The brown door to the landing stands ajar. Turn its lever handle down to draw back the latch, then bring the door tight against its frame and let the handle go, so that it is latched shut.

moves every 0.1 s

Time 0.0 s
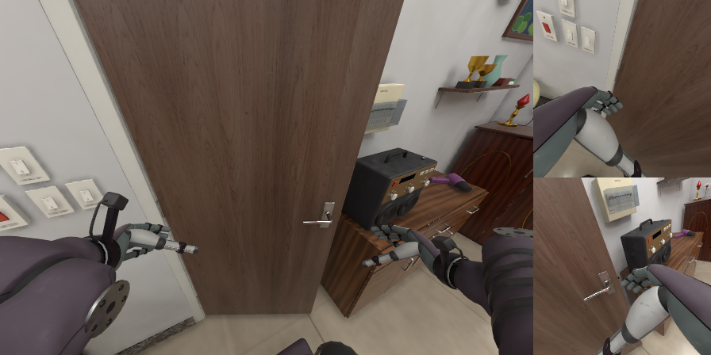C532 R572605329438564545559500580114t515476637i521609641m504609641r487610636l472611618e522544233 L448586317555567549579477444114t515524637i521391641m504391641r487390636l472389618e444548182

hold
Rt508505502i500504499m500501500
Rt538528503i502518494m500509500r500505499l500501500
Rt565565490i503529487m500533495r498518496l497506496
Rt559596465i505539476m500541490r497533489l494513491
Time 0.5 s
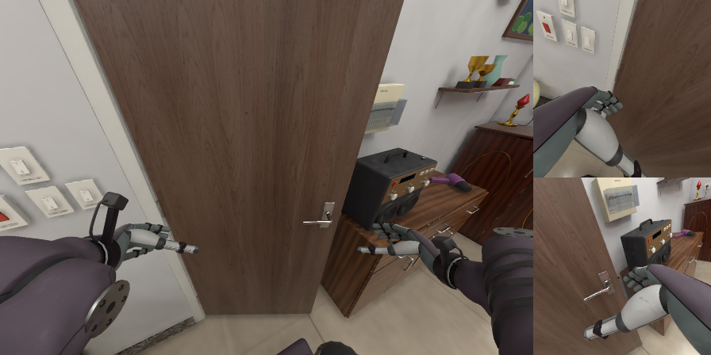C532 R572605329438564545559500580105t558506640i523628634m504624640r487618635l471611618e522544233 L448586317555567549579477444114t515524637i521391641m504391641r487390636l472389618e444548182

Rt515605447i503525483m500544478r496537484l490521483
Rt482576457i502513489m500526483r497526484l490521481
Rt474538479i501507493m500511491r498514488l494509491
Rt485511496i501501498m501500500r499506493
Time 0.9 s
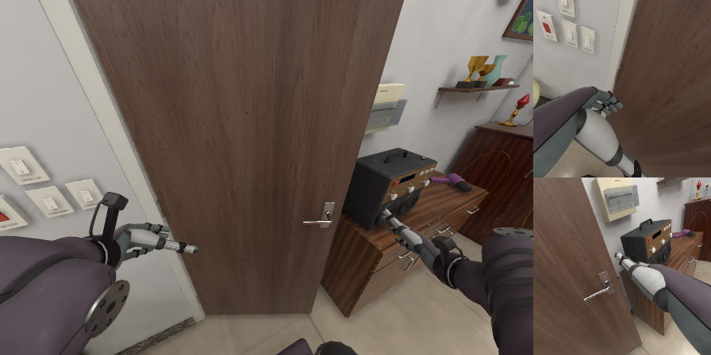C532 R572605329438564545559500580033t570614584i526656614m504667620r483657616l460631602e522544233 L448586317555567549579477444114t515524637i521391641m504391641r487390636l472389618e444548182

Rt497501500i499477513m501485510r500497502l499501498
Rt500498502i497445516m501455518r502472516l501490505
Rt505494504i496437502m500432509r504441516l505467509
Rt506495502i498453490m500443497r503440504l508447502
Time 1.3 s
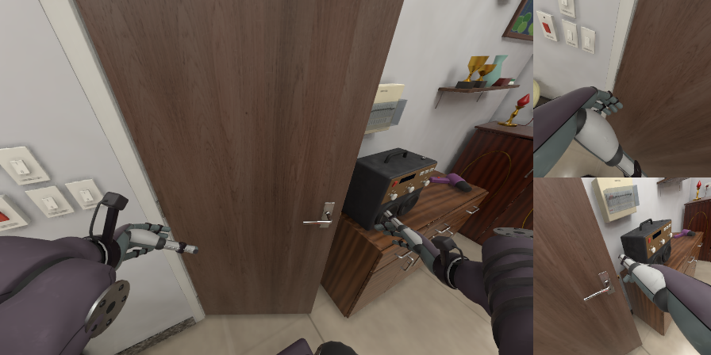C532 R572605329438564545559500580000t567613587i523601628m505618638r485625631l463613613e522544233 L448586317555567549579477444114t515524637i521391641m504391641r487390636l472389618e444548182

Ri499479491m500466489r502456492l506457493
Rr501480493
Rt501498502r501490496
Rt500499502r500495497l500496497
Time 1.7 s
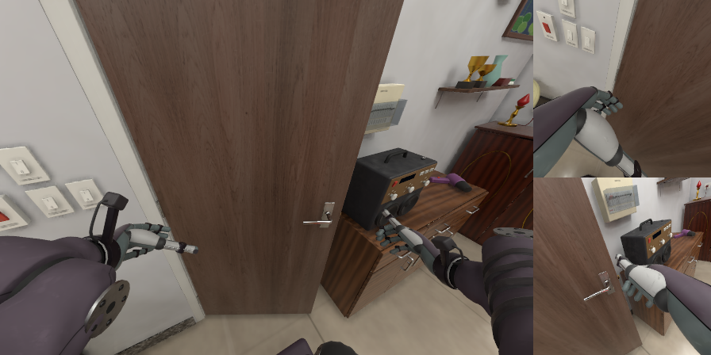C532 R572605329438564545559500580000t572610588i522580619m505584627r487580623l469571606e522544233 L448586317555567549579477444114t515524637i521391641m504391641r487390636l472389618e444548182

R497502504502499500500
R494506510505497499500
R488511520508494497500
R483515529512491495500
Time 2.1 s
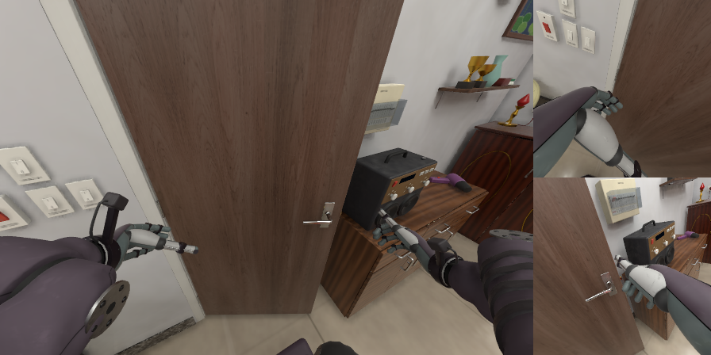C532 R571607331438563546557496582000t571609589i522580619m505584627r487577620l469568603e525544232 L448586317555567550579477444114t515524637i521391641m504391641r487390636l472389618e444548182

R477518536514489493500
R473520541516488490500e557503496
R472521544516487488500e562504502
R471520544516487486500e565504510 L499500501
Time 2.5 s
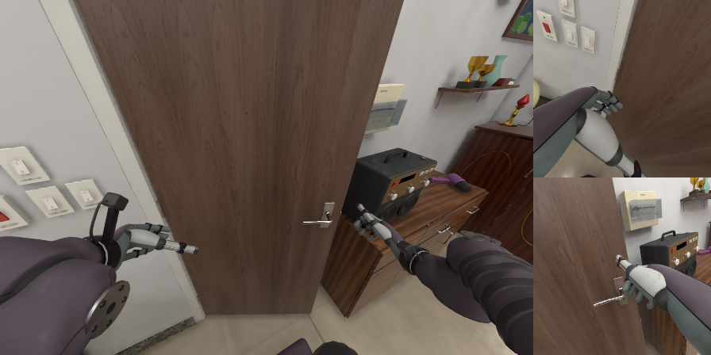C532 R563613343437561548545478587000t571609589i522580619m505584627r487577620l469568603e542545230 L448586317555567549579477444114t515524637i521391641m504391641r487390636l472389618e444548182

R472520543515488484500
R472518541515489483500
R474518538514489482500
R475517536514490481500
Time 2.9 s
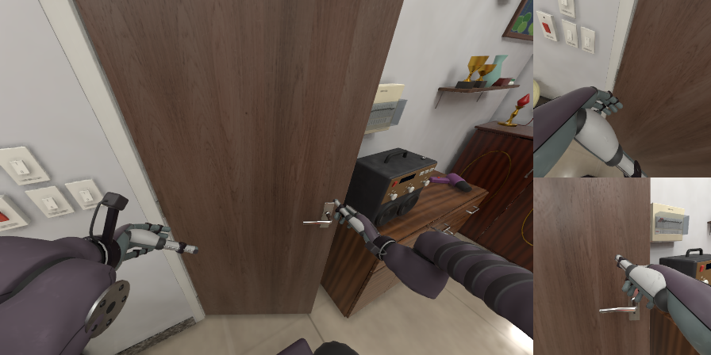C532 R555619357441564550527457586000t571609589i522580619m505584627r487577620l469568603e561547236 L448586317555567549579477444114t515524637i521391641m504391641r487390636l472389618e444548182

R478517533514491480500
R479517530514492480500
R481517527514493479500
R483517525514493479500
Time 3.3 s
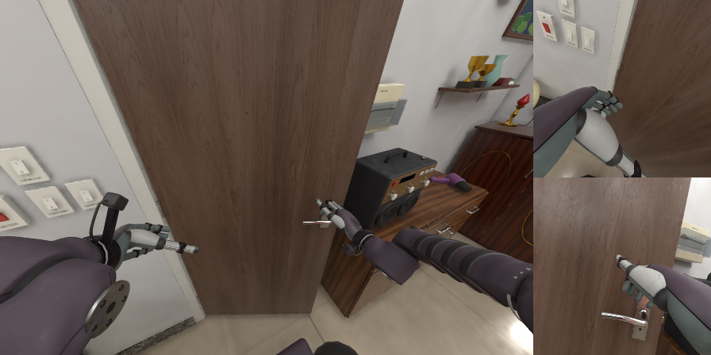C532 R548625367450568554507441581000t571609589i522580619m505584627r487577620l469568603e571547249 L448586317555567550579477444114t515524637i521391641m504391641r487390636l472389618e444548182

R485518522514494479500
R487518520514495479500
R488518516514495480500
R491516513513496482500
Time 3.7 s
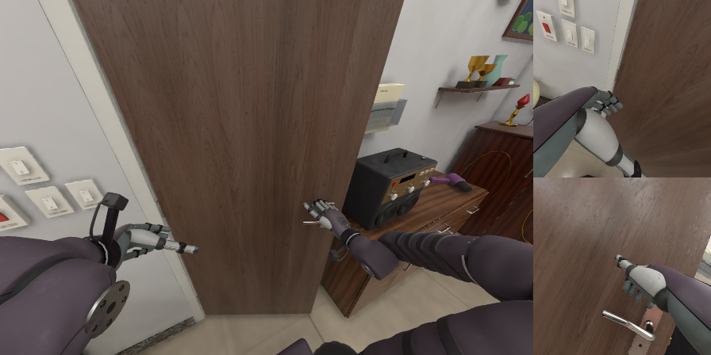C532 R545631374463569562487430571000t571609589i522580619m505584627r487577620l469568603e572544264 L448586317555567550579477444114t515524637i521391641m504391641r487390636l472389618e444548182

R493513510511497486500
R495511507508498489500
R496507504506499493500
R498504502
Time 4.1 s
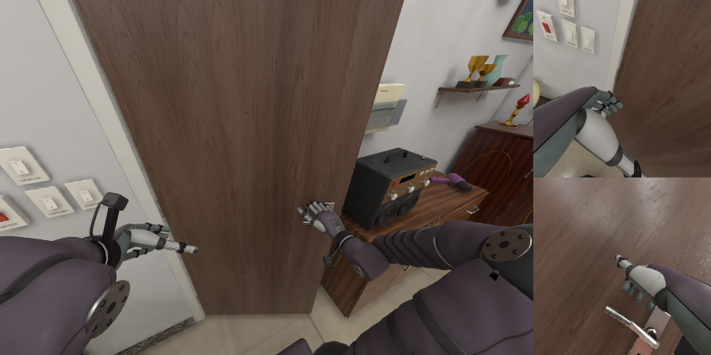C532 R543634377470567568475426563000t571609589i522580619m505584627r487577620l469568603e570544274 L448586317555567549579477444114t515524637i521391641m504391641r487390636l472389618e444548182

hold
R500500500500500499500
hold
hold
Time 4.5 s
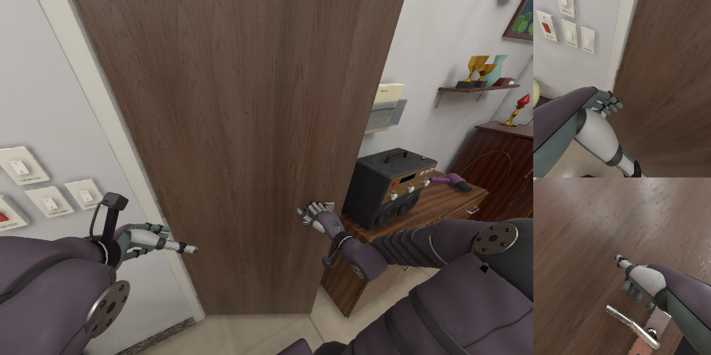C532 R543635377471567569474426562000t571609589i522580619m505584627r487577620l469568603e570544275 L448586317555567549579477444114t515524637i521391641m504391641r487390636l472389618e444548182

hold
R500505505
R501511511499499500500
R501519515
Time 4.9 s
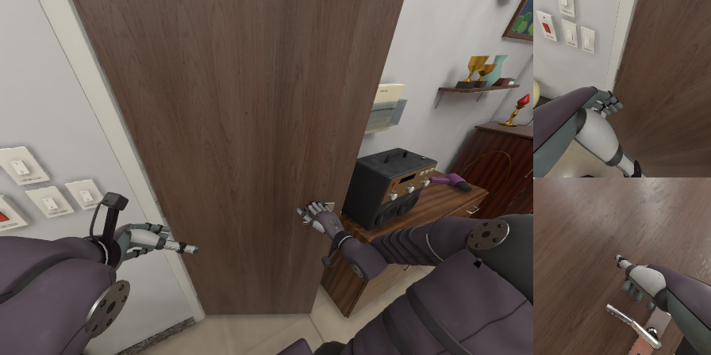C532 R543636378471567568474426562000t571609589i522580619m505584627r487577620l469568603e569544278 L448586317555567549579477444114t515524637i521391641m504391641r487390636l472389618e444548182

R502524515499498499500
R501528511
R501529507
R500527503
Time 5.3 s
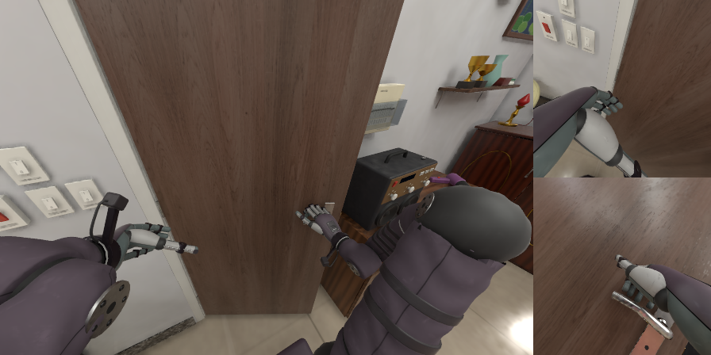C532 R544644382470568567472427562000t571609589i522580619m505584627r487577620l469568603e565545294 L448586317555567550579477444114t515524637i521391641m504391641r487390636l472389618e444548182

R500522501500500500500
R500514500
hold
hold
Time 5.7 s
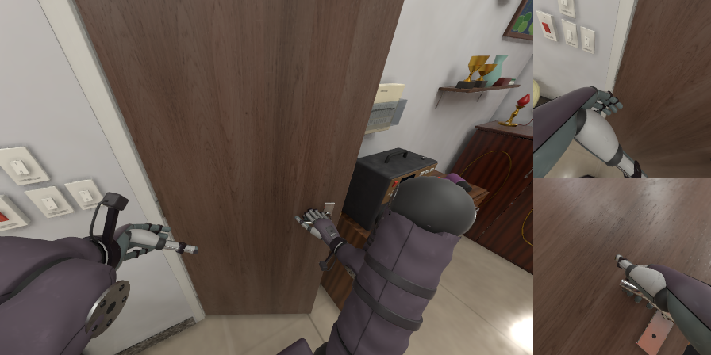C532 R544650383470568567472427562000t571609589i522580619m505584627r487577620l469568603e562548303 L448586317555567549579477444114t515524637i521391641m504391641r487390636l472389618e444548181

hold
hold
R499499499
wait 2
R498498499
hold
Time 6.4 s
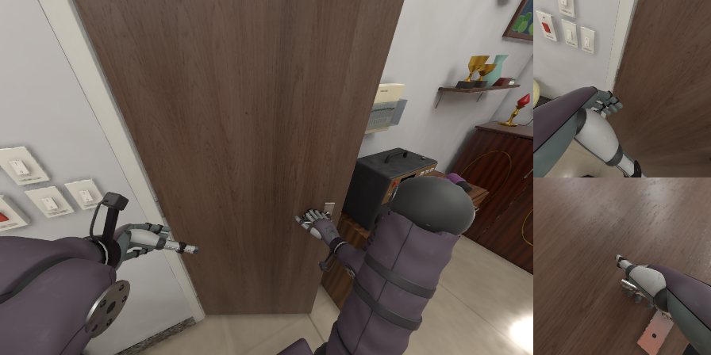C532 R544650383470568567473427562000t571609589i522580619m505584627r487577620l469568603e562548303 L448586317555567549579477444114t515524637i521391641m504391641r487390636l472389618e444548182

hold
hold
hold
R499501501i499484490m500482490r501483490l502487491
R498502503
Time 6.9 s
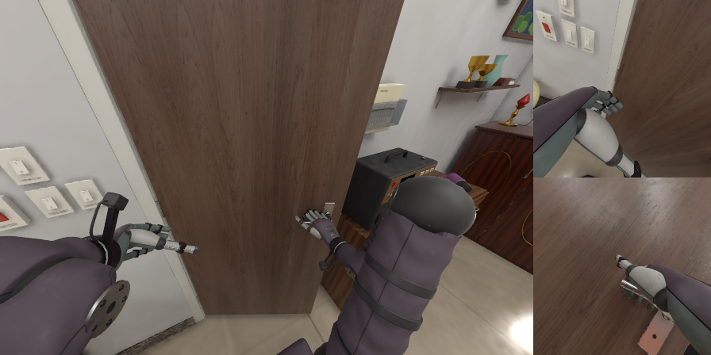C532 R544650383470568567473427562000t571609589i522571614m505572621r488567614l470559598e562548303 L448586317555567549579477444114t515524637i521391641m504391641r487390636l472389618e444548182

R497503506i500501501m500484489r501485489l502488490
R497503507m500487487r501488487l501491489
R496504510m500488487r501489487l501492489
R496504511m500490486r500491486l501494489
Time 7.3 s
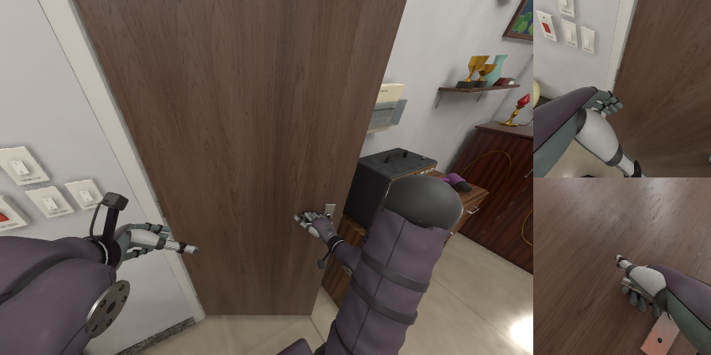C532 R543651385470568567472427562000t571609589i522577618m505555604r489550598l472547583e561549306 L448586317555567549579477444114t515524637i521391641m504391641r487390636l472389618e444548182

R496504512m500492486r500493486l500495489
R496503511m500492485r500493486l500495488
R497504510500500498500m500501504r500494485l500495488
R499504507500500495500r500494485l500496488
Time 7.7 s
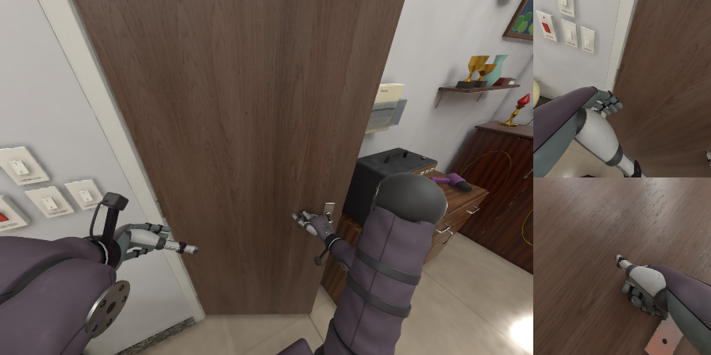C532 R542653389471568567472427562000t571609589i522577618m505549596r489541578l472540568e560550309 L448586317555567549579477444114t515524637i521391641m504391641r487390636l472389618e444548181

R502507504500500491500i500494495m500500499r500500501l500500501
R505510502500500487500t498501500i500493495m500499498r500500501l500500501
R507511500500500485500t497501499i500494496m500499498r500501500l500500501
R507512499500500485500i500495497m500499498r500500499l501500500e494499502
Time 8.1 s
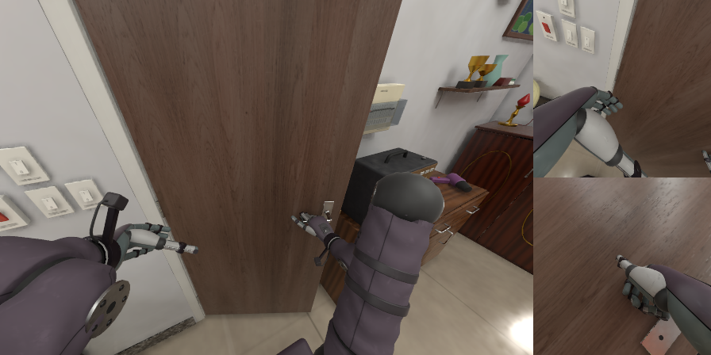C532 R544656390480572567462431562000t569610589i522569613m505549596r489541576l472540567e559550310 L448586317555567549579477444114t515524637i521391641m504391641r487390636l472389618e444548182

R507512499500500485500t496502499i500494496m500499497r500500499l501500500e478500511
R508513499500500484500t493503499i500494496m500499497r500500499e456502522
R510513500500500482500i500494496m500499497e436505531
R513512500501500480500t495502499i500495495m500499497l499500499e425511534
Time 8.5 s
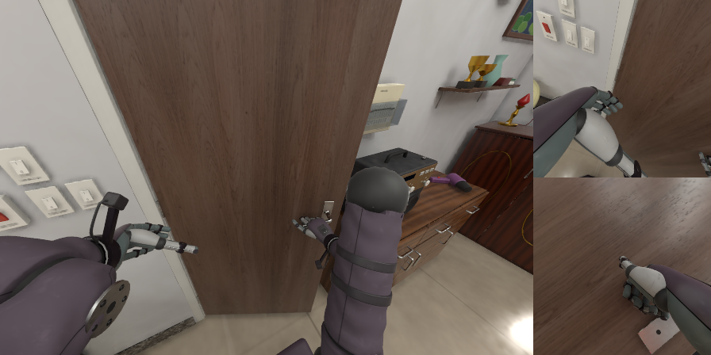C532 R548660390493574566450440563000t562613587i522561607m505548591r489541575l473540567e549550315 L448586317555567549579477444114t515524637i521391641m504391641r487390636l472389618e444548182

R514510500501500479500i500495495m500499496r500500498e422517534
R515509500501500479500t498501499i500495495m500499496e425523531
R515509501501500480500i500496495m500499496r500500497l500500499e430528529
R515508501502501482500i500497497m500499496r500500497e438531525
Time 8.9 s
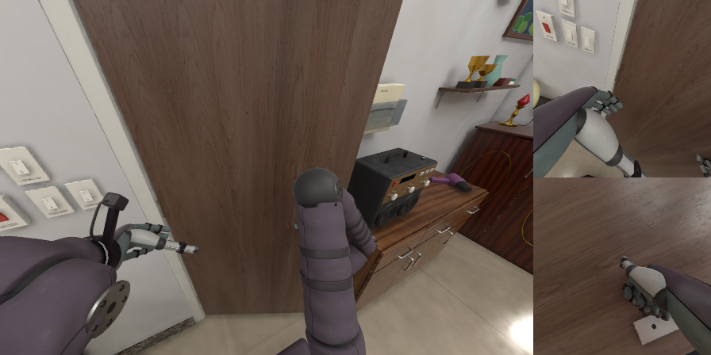C532 R553664390510574567438452562000t560614586i522556600m505546586r489541572l472540566e526556324 L448586317555567549579477444114t515524637i521391641m504391641r487390636l472389618e444548182

R514506500502500483500t499500500i500497497m500499496r500500497l500500499e447532521
R512505504501500487500i500497497m500499496r500500497l500500499e456531518
R509503510501498491500i500497497m500499496r500500497l500500499e464530517
R505502521501497495500i499497497m500499496r500500497l500500499e471533519
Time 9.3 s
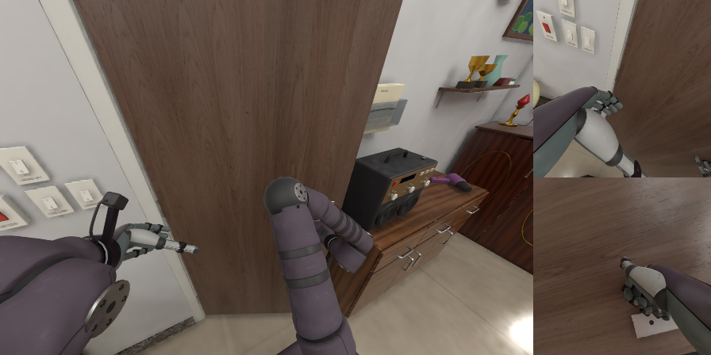C532 R557665392519571568431461561000t559614586i522552597m505545580r489541568l472540565e511565330 L448586317555567550579477444114t515524637i521391641m504391641r487390636l472389618e444548182

R503501533501495498500i499498496m500500496r500500497l500500499e482530519
R501501547500493500500i500498496m500500496l500500499e493526519
R499501558500491500500t503499501i500498496m500500497r500500497l500500499
R497501566500489500500t506498502i500498496m500500497l500500499
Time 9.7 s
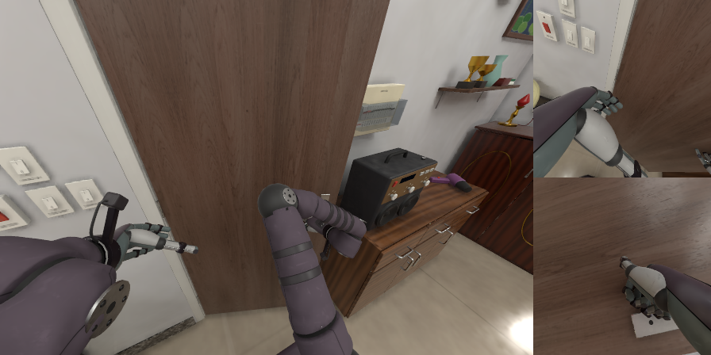C532 R557665406515570569426461555000t562613587i522550592m505545576r489541565l472540563e506574336 L448586317555567550579477444114t515524637i521391641m504391641r487390636l472389618e444548182

R494501569500488500500t508497502i500498496m500500497r499501498l500500499
R492501569500488501500i500498496m500500497r499501498l500500499
R490500569500488501500t501499500i500498496m500500497r500501498l500500499e514528521
R487500568500489501500t497501499i500499496m500500497r500501497l500500499e514530521
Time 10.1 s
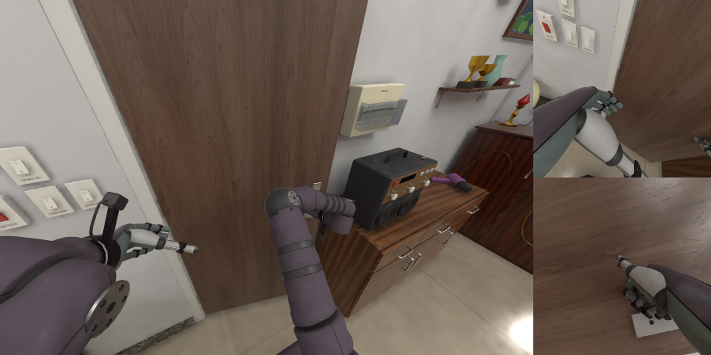C532 R553665428506571570420461545000t567611588i521548587m505545571r488541563l472540562e510581342 L448586317555567550579477444114t515524637i521391641m504391641r487390636l472389618e444548181

R485500567500489500500t496502499i500499496m500500497l500500499e515533521
R484501563500489500500t495502499i500499497m500500497l500500499e521528519
R484501558501489500500t495502499i500499497m500501497r500501497l500500499
R485500549501491501500i500499497m500501497l500500499
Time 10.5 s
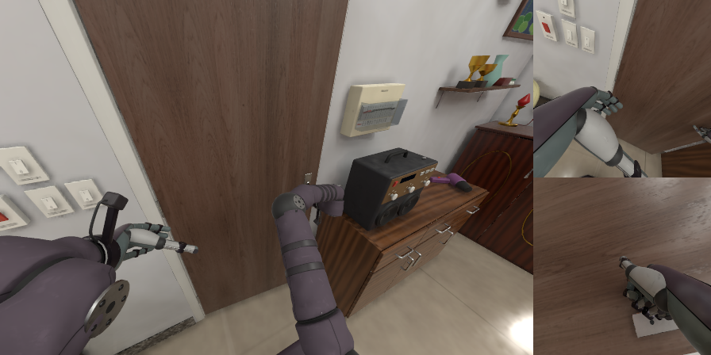C532 R548665448497571570415462536000t561613587i522547582m505545569r488541561l472540561e516590348 L448586317555567549579477444114t515524637i521391641m504391641r487390636l472389618e444548181

R487500539501493501500i500499497m500501497r500501497l500500499
R490500529501494501500t499500500i500499497m500501497r500501497l500500499
R493500521t499500500i500499497m500501497l500500499
R496500513501497500500i500499497m500501497r500501497l500500499
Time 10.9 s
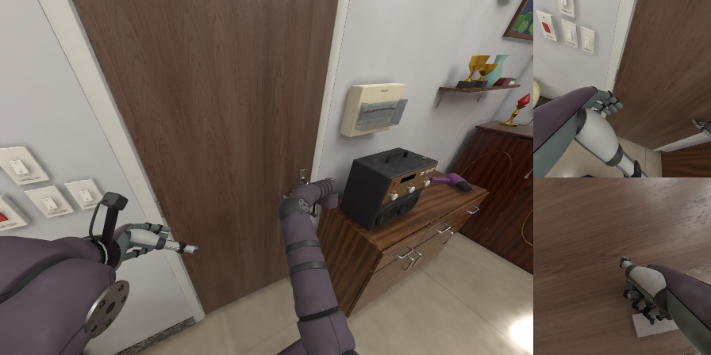C532 R544665458493571570413462530000t560614587i522546579m505544567r488540559l472540560e521596351 L448586317555567549579477444114t515524637i521391641m504391641r487390636l472389618e444548181

Ri500499497m500501497l500500499
Ri500500497m500501497r500501497l500500499
Ri500500497m500501497
Ri501500497m500501497l500500499
Ri501500497m500501497r499501497
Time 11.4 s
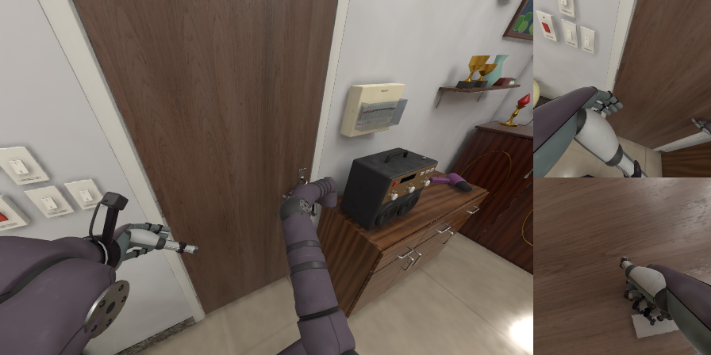C532 R543665459493571570412462529000t560614587i522547575m505542565r489539558l472540559e521597351 L448586317555567549579477444114t515524637i521391641m504391641r487390636l472389618e444548181

R502500499i500500497m500501497l500500499
R501500501500499501500i500500497m500501497
R500500503i500500497m500501497r500501497l500500499
R500499505i500500497m500501497
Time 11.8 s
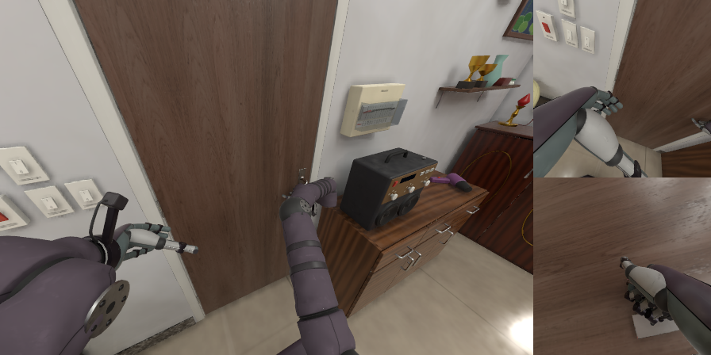C532 R543665460492571570412461529000t560614587i522547571m505541563r488538556l472539558e522598352 L448586317555567549579477444114t515524637i521391641m504391641r487390636l472389618e444548181

R499499506500498500500i500500497m500501497l500500499
R499499506i500500497m500501497r500501497
R499499505m500501497
R500499505i500500497m500501497l500500499
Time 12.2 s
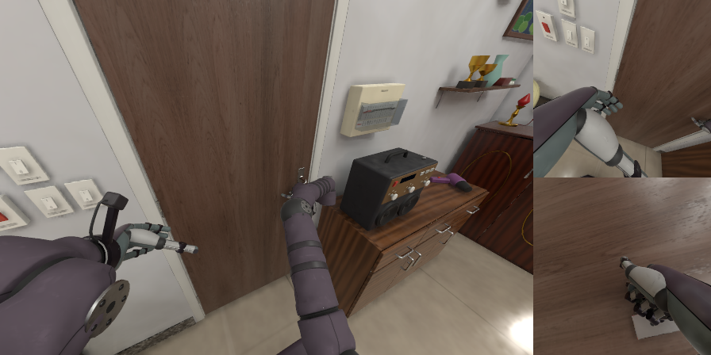C532 R542665462491571570412461528000t560614587i522547569m505540561r488537553l472539557e523599352 L448586317555567549579477444114t515524637i521391641m504391641r487390636l472389618e444548181

R500499505500498501500m500501497r500501497
R499499506m500501497
R500499499500500500500i500500497m500501497l500501499
R501499499499500500500t502500500m500501497r500501498
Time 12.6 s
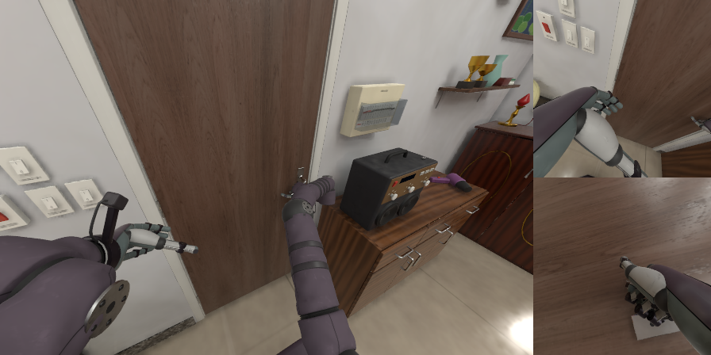C532 R541665464490570571412461527000t560613587i522546568m505539558r488536551l472539556e524600353 L448586317555567549579477444114t515524637i521391641m504391641r487390636l472389618e444548182

Rt505498501m500501497r500502498
Rt508497502i500500497m500501497r500502498
Rt508496502m500502497r500502498
Rm500502497
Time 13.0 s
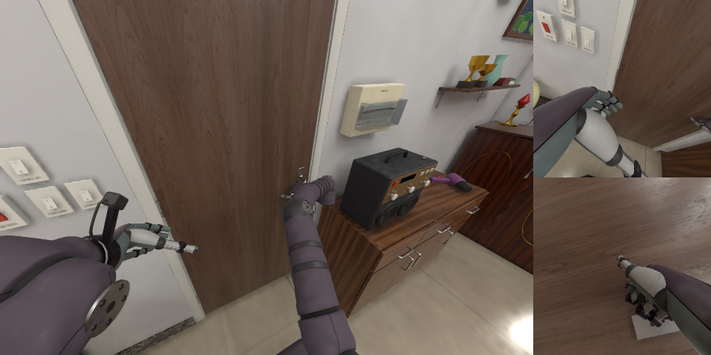C532 R541665463491570571412461527000t568610588i522545566m505538556r488536550l472539556e524599353 L448586317555567549579477444114t515524637i521391641m504391641r487390636l472389618e444548181

Ri500501497r499502498
R500498498498499503500t499501500r499502498
R497496496496498507500t494503499m500502498
R493493493493498512500i501501497r500502498
